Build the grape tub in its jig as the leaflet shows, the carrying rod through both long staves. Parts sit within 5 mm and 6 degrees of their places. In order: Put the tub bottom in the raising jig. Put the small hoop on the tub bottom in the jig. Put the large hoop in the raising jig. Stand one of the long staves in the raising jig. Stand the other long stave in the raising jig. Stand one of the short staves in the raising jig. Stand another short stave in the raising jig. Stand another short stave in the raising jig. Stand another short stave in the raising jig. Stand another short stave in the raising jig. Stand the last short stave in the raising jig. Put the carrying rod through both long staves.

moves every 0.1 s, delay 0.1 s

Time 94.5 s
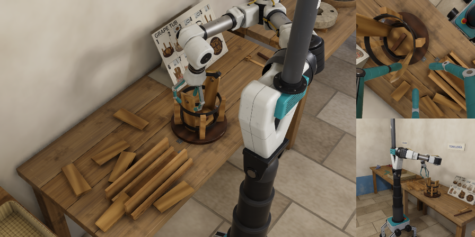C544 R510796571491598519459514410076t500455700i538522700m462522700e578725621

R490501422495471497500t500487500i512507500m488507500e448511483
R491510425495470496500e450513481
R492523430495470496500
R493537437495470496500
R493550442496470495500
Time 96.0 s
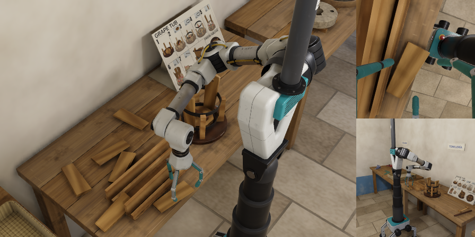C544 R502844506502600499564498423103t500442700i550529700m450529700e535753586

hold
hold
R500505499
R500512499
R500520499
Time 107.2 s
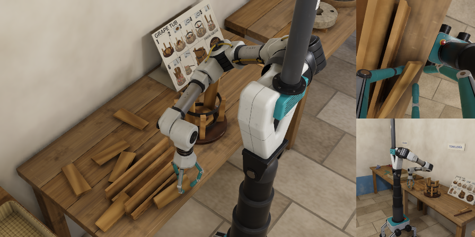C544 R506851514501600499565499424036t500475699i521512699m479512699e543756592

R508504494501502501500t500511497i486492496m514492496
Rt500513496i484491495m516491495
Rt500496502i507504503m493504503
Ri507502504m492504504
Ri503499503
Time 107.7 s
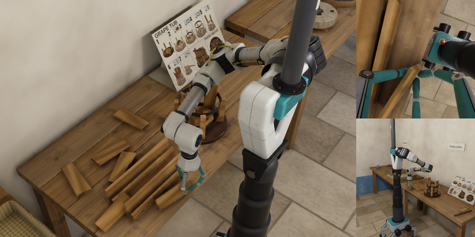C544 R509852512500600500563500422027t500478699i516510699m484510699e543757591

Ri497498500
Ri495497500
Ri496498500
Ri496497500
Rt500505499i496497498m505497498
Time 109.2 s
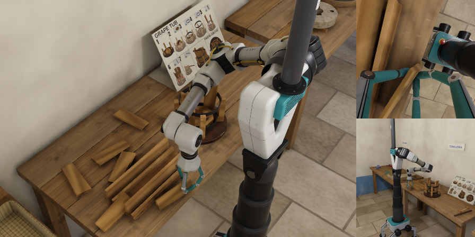C544 R509852512500600500563500422008t500483698i503505697m494505697e543757591

R499492498t500506499i496493498m503497499
R497485496t500505499i498494498m502498499e494492501
R495478495t500504499i499495499m500499500e491488501
R491471492t500504499i500496499
R488465489t500503499i501496499m499499500
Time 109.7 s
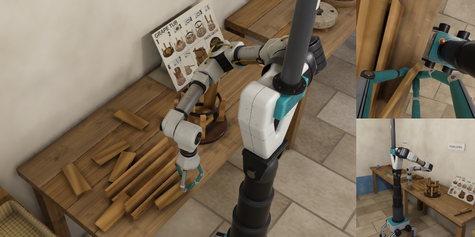C544 R507846511500600500563500422009t500482699i504505698m493505697e541754591

R483461484t500503500i501496500
R477459480t500502500m499500500
R471460476i500497500
R467463472m499500500
R466467470i499498499
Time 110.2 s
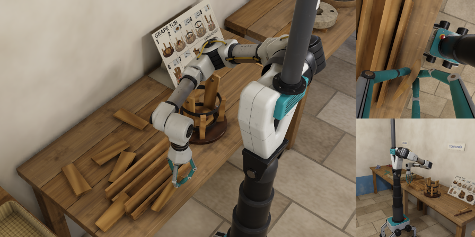C544 R497831504500600500563500422011t500481699i506504698m492506698e531748585

R467471471
R472474476i499499499m499500500
R479475482t500504499m500499500
R487479489i499498500
R494483494t500503499
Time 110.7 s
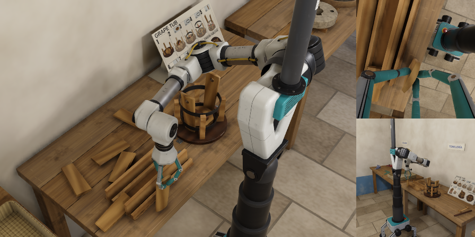C544 R486819495500600500563500422011t500482699i505505698m491506698e522744577

hold
hold
hold
hold
Rt500504499i496496498m502498499
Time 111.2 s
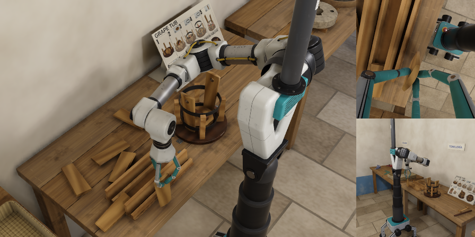C544 R486818495500600500563500422011t500482699i505505698m491506698e521743577

R500498498t500510497i489492495m510494497
R500492498t500517494i482488490m517489492
R501483499t500519493i481487490m518489492
R503470504500501500500t500519493i481486490m517489492
R507460512500503500500i482486490
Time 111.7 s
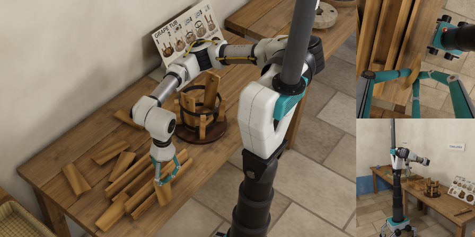C544 R487812496500600500562500422007t500484698i502505697m494505697e521741577

R514457526501506500500t500518494
R520459539501509501500i482485490
R527465552501511502500
R532470561502513502500
R535473566502514502500e551480556
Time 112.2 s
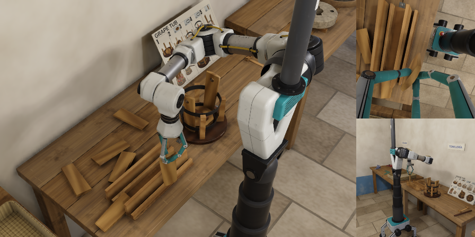C544 R496797514497600501551502414007t500484698i502505697m494505697e530733593

R535474567502515502500e557479554
R535474567502515501500
R534475566502515501500
R535475566502515501500
R535475566502515501500i483484490m517488492
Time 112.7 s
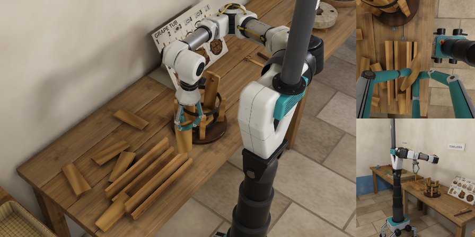C544 R508788540495600503534505406007t500484698i502505697m494505697e556725614

R535474566503515501500
R534474566503515501500
R532476562503515501500
R529478556502513501500e576479511
R523483543502510501500
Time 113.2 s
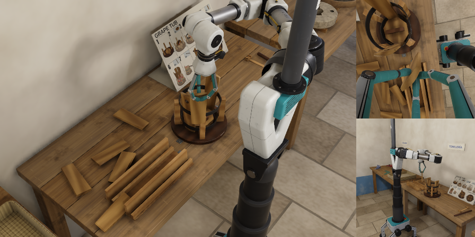C544 R523778569494600507512508401006t500483698i502504697m494504697e588717623

R516487530502507501500
R509492516
R503495507501502500500
Ri483483490m516488493
hold
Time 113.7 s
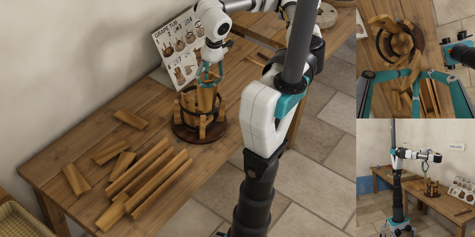C544 R526775575493599509507509401006t500483698i502504697m494504697e598714624

R500499498
hold
hold
R501503501501498501500
R501507505502495502500
R501514510503493503500
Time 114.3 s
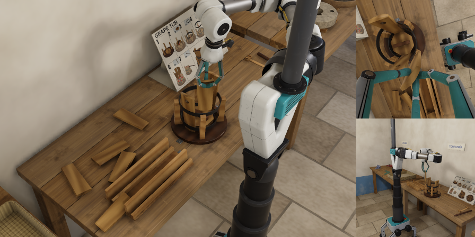C544 R526777576492599510509510401006t500483698i502504697m494504697e599715624

R501519513503492504500i484482490
R501525512
R501530509
R500536505
R500540503
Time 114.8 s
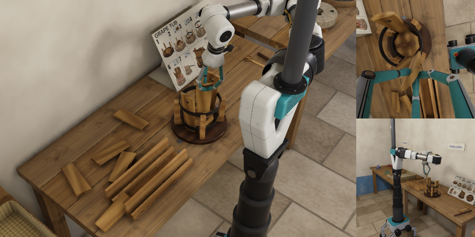C544 R526787581488599511515513402006t500483698i503504697m494504697e606718623

R500544502
R500544502501500501500
R500537501e507510497
R500528500
R500516499501500500500
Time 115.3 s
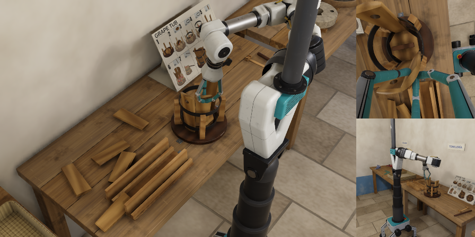C544 R526805583488599512515514402006t500483698i503504697m494504697e608724622

hold
hold
Ri484481490m515488493
hold
hold
hold
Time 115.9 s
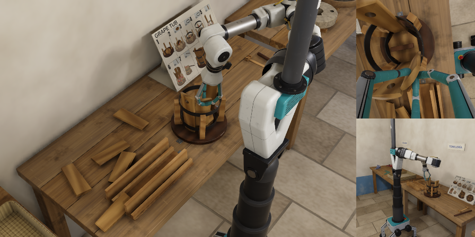C544 R526806583488599512515514402006t500483698i503503698m494504698e608725622

hold
R499498498
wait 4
R500501498500500501500
R500503498
R500505499500501501500i485480489m514489493
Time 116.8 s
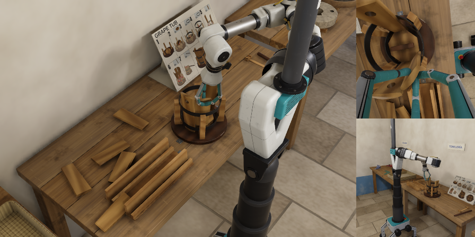C544 R525807583488598512515514402006t500483698i503503698m494504698e608725622

R500505499
R500505499499501500500
R500505499
R500503500498500500500
R500501500497500500500
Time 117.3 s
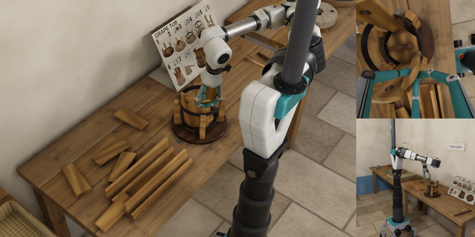C544 R525809583488599511514513402006t500482698i503503697m494503698e608726621

R500499501497500500500
R500498501497500500500
R500500500
R500502499
R500504497501500500500
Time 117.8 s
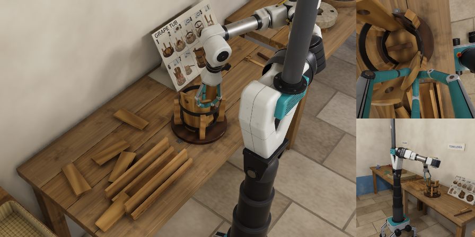C544 R525810583488599507514509401006t500482698i503503697m494503698e610726621

R500505497502500500500
R500505496503500500500
R500506496504500501500
R500506497
R500506498
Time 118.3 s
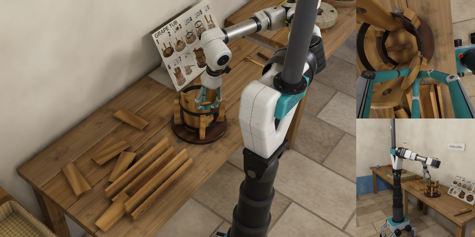C544 R525812583487599511514513402006t500482698i503503697m494503698e609728621

R500506499
R500506499
R500506499
R500506498m513489493
R500507498
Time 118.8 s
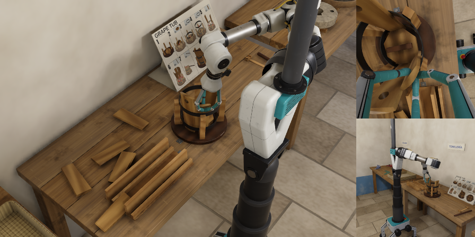C544 R525815583487598511514513402006t500482698i503503697m494503697e609729621

R500507498
R500506499
R500505499
hold
hold
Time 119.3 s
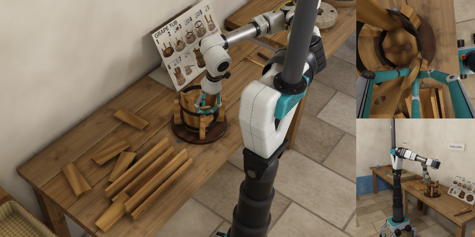C544 R525818583487598511514513402006t500482698i503503697m494503697e609730621

hold
Ri485480489m512489494
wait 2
Rt500510497i492490495m506495497
Rt500501500i500500501m501500500
Rt500499500i501501500m499500500
Rt500499500i501501500m499501500
Rt500498499i502500499m498500499
Rt500498500i502501500m498501500
Rt500493500i512505501m490505501
Rt500494501i514507502m490506502
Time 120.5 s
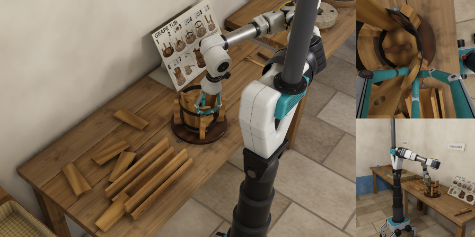C544 R525818583487598511514513402018t500476699i508506698m489506698e609730621

Rt500497500i513506501m492505501
Rt500501501i506503501
R500496498t500503500m498501500
R501491498t500503500
R501480497t500502500
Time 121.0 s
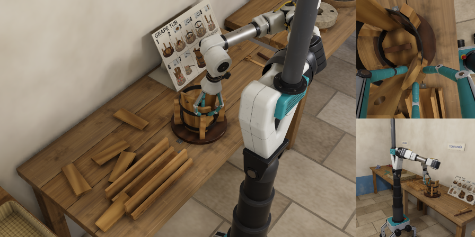C544 R525817583487598511514513402034t500476699i521512700m480511699e609730621

R502466497
R502454497
R501446497e505476504
R501449497500500499500
R501458498
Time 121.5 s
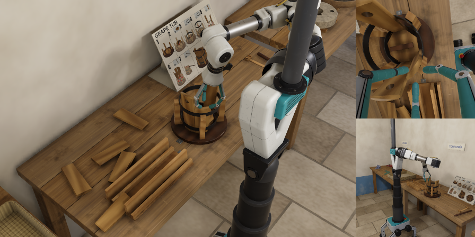C544 R526802583486598512514513402034t500477699i521512700m480511699e609723622

R501472498
R500484498
hold
hold
hold
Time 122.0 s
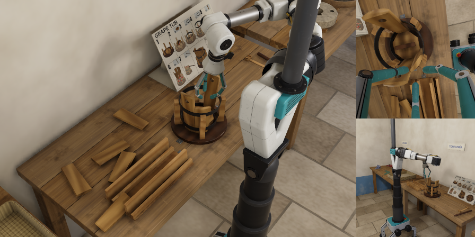C544 R526793582487599511514513402034t500477699i521512700m480511699e609720622

hold
B500500505
B500501518
B499501535
B498502550
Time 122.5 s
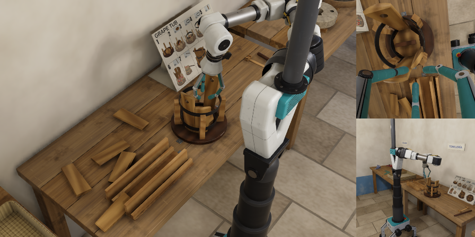C544 R521793580487599511519513403034t500477699i521512700m480511699e601720624

R499499498 B498502559
B499502559
B499502553
B499502540
B500501522
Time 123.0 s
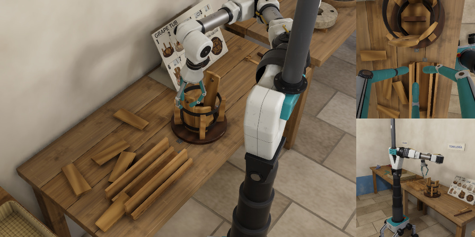C544 R503793567485599508539513409034t500477699i521512700m480511699e574720627

hold
hold
hold
hold
hold
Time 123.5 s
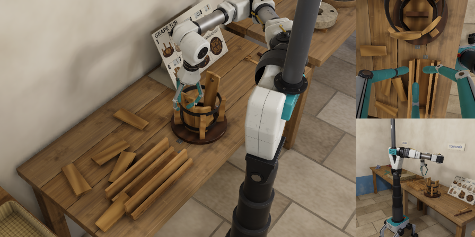C544 R503793567485599508539513409034t500477699i521512700m480511699e572720627

R499500498
R494503498500499500500
R486509497500498499500t500497500i502501500m497502501
R471520496499496498500t500491500i507504500m492505501
R457530495499495497500t500487500i512506500m488507500
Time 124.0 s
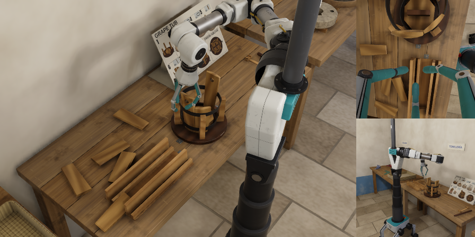C544 R499796567486599507541512410042t500472700i523514700m477513700e568722626

R445540495499493496500t500484500i514508500m486508500
R438544495499492496500t500484500i515508500m486508500
R435547494498491497500t500484500i515509500m485509500
R434548494498491497500t500488500i511507500m489507500e451522475
R433549494499491497500
